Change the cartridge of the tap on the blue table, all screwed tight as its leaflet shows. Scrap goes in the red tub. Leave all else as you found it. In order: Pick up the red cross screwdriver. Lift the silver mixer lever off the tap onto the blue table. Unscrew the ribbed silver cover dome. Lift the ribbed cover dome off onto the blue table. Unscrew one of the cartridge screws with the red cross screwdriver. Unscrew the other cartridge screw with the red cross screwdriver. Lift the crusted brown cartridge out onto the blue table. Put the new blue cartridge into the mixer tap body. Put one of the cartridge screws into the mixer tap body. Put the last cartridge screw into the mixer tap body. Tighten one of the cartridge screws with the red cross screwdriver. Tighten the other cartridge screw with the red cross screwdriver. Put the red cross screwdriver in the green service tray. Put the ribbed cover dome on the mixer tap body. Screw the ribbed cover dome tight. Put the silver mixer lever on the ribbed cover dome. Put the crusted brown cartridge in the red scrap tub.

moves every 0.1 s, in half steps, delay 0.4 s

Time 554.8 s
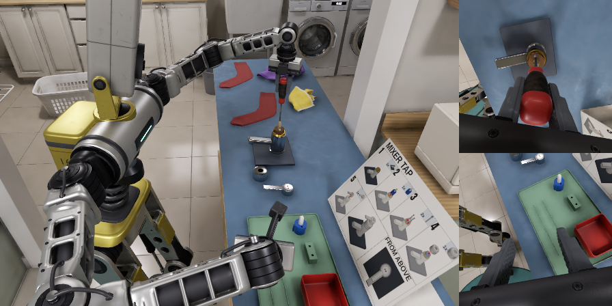C538 R517653366512571570598500482055e440617308 L546650537500600501588500453029e479619549

L499498499500622500500e500494500
L499500499500622500500
L501498499500620500500
L500500500500620500500
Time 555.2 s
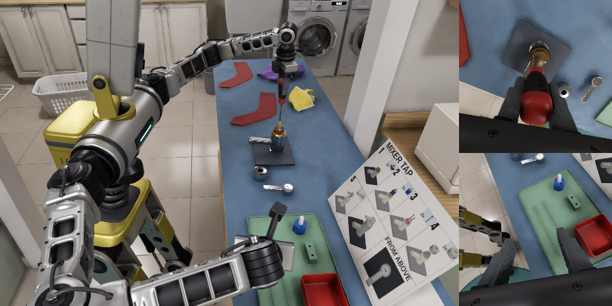C538 R517653366512571570598500482055e440616308 L546650537501600501519500402029e479619550

L500500500500622500500
L500500500500622500500e497496500
L500500500500622500500
L500500500500622500500
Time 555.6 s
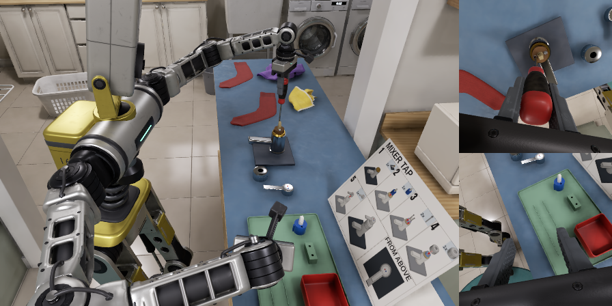C538 R517653366512571570598500482055e440616308 L546650537501600500436500423029e479619550

L500500500501622499500
L500500500501612499500
L499506501500572500500
L500510500500520500500
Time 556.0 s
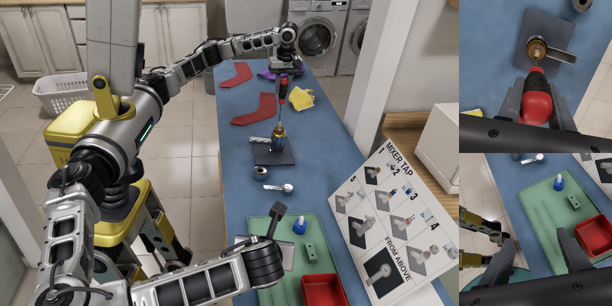C538 R517653366512571570598500482055e440616308 L546650537500600499400500502029e479618550

L499508499499456501500
L500508500499406501500e494496503
L500506500499382501500
L500506500499376501500
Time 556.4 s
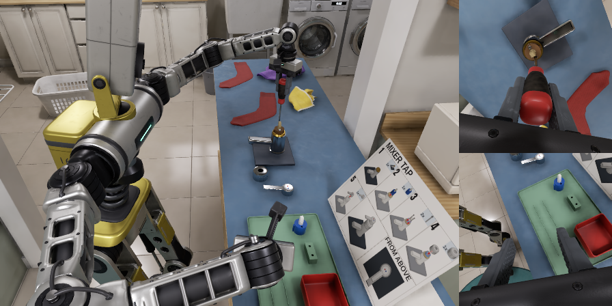C538 R517653366512571570598500482055e440616308 L546651537500600499428500569029e479619549

L500506500499376501500
L500506500497376500500
L500506500497376500500
L501506499499376501500e497498500
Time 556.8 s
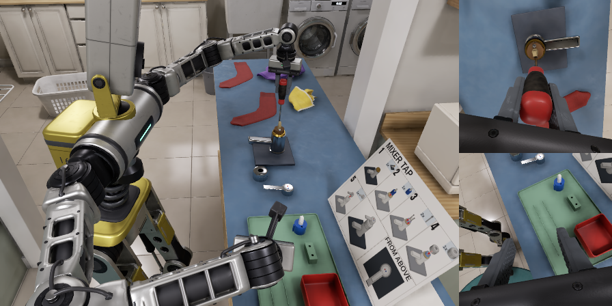C538 R517653366512571570598500482055e440616308 L546651537500600499403501523029e479618550

L501506499499376501500
L501506499499376501500
L501506499497378500500
L501506499497378500500
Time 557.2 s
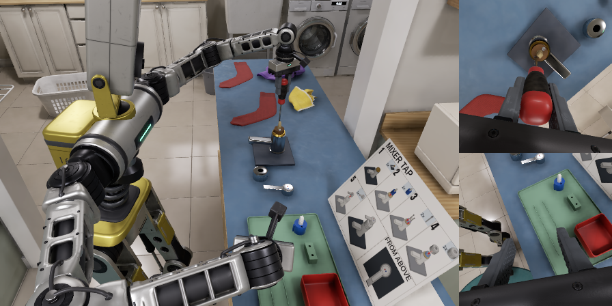C538 R516653366512571570598500482055e440616308 L546651537502600500421501438029e478619550

L501506499499376499500
L501506499499376499500e499498501
L503506500499376499500
L503506500499376499500
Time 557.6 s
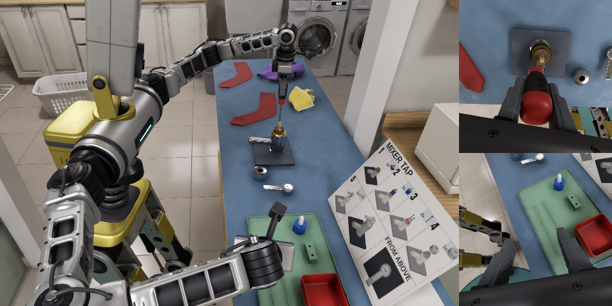C538 R516653366512571570598500482055e440616308 L546651537501600501498501400029e479619550

L503506500500376500500
L501506501500376500500e501498499
L501506501499376499500
L500506500499376499500
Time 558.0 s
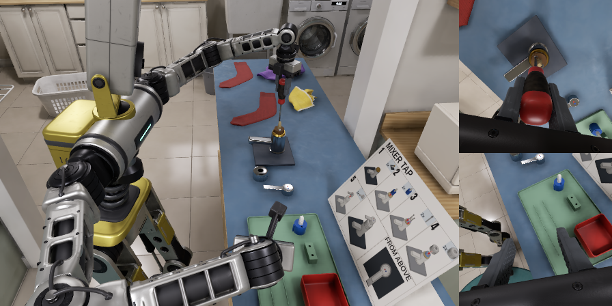C538 R517653366512571570598500482055e440616308 L546651537501600502577501436029e479619550

L500506500500376500500
L500506500500384500500
L501506501500426500500
hold
